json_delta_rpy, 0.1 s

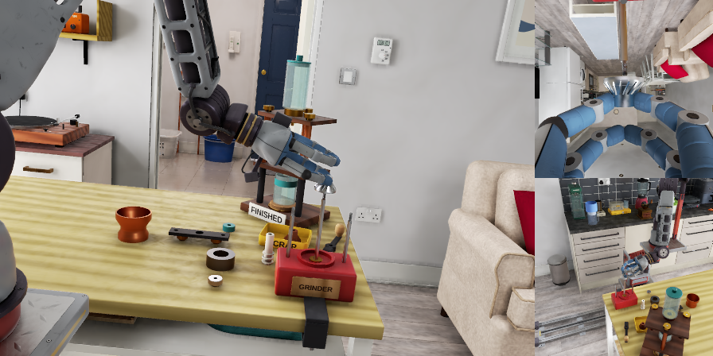R 641 -452 246, 2 -93 -36, 100 2 2, 15, tips 19 -15 146, 18 16 146, -18 6 142, -18 -6 142. Base. Camera -230 -342 454, 96 0 -26, 3 -100 10

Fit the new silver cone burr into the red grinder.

{"arm": {"position": {"x": 0.1, "y": 0.2, "z": -2.1}, "grip": 0.00}}
